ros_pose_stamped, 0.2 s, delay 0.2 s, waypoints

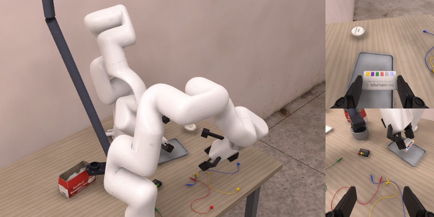R 348 -40 123, -62 31 -72, 44 90 0, 89. L 215 149 72, 64 29 -71, 42 -91 0, 69. Camera -12 -1328 1215, 12 83 -54, 99 -15 -1
right_pose: {position: {x: 0.3485, y: -0.0399, z: 0.1229}, orientation: {x: -0.211, y: -0.902, z: -0.087, w: 0.366}}
right_gripper: {position: 0.0890}
left_pose: {position: {x: 0.2148, y: 0.1487, z: 0.0717}, orientation: {x: -0.902, y: -0.199, z: -0.375, w: 0.081}}
left_gripper: {position: 0.0689}

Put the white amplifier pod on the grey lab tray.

right_pose: {position: {x: 0.3480, y: -0.0398, z: 0.1223}, orientation: {x: -0.210, y: -0.901, z: -0.087, w: 0.371}}
left_pose: {position: {x: 0.2119, y: 0.1695, z: 0.0497}, orientation: {x: -0.884, y: -0.268, z: -0.368, w: 0.110}}
left_gripper: {position: 0.0600}
